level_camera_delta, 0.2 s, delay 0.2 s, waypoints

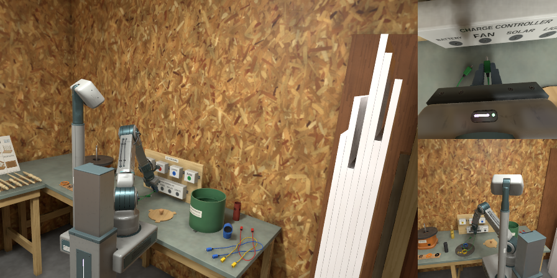R -302 819 1934, 28 87 42, 83 0 -55, 14. Base. Camera 892, 2 22 98, 100 -8 0

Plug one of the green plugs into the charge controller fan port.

R509500516500500500487 B500500500
